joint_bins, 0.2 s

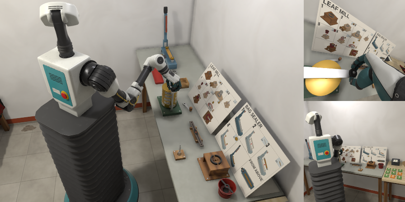R joints 28 -4 91 -40 -104 60, 498 -305 218, 0 1 -100, 28 -96 0, 26, tips 12 26 124, 23 67 125, 7 68 126, -9 40 59, -21 40 53. Torso joints 429. Base. Camera -682 -882 1215, 65 41 -65, 53 -85 0

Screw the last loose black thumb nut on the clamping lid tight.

114 135 155 154 146 78 86 128 126 128 128 130 128 128 131 128 128 128 128 128 128 128 128 128 128 128
